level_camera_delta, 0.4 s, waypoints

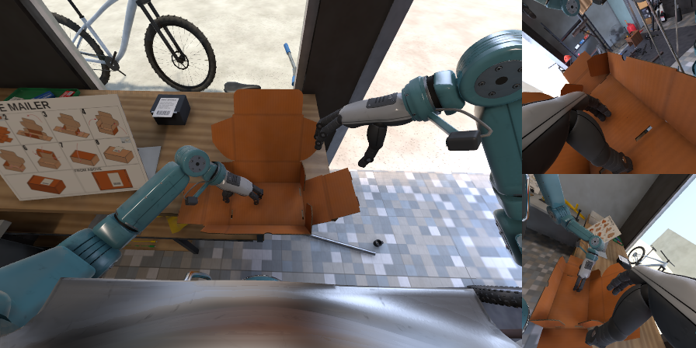R 166 317 257, -9 99 -7, -87 -4 49, 78, tips 15 0 124, 21 93 125, 4 94 126. L -61 577 269, 1 100 1, -100 1 2, 78, tips 15 1 125, 21 -92 125, 4 -93 125. Base. Head 1 57. Camera 593, 0 84 54, 100 0 0

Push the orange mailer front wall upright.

R504535510495549498499t500500500i500500500m500500500 L497509499499500501498t500498500i500499500m500500501 B500500500
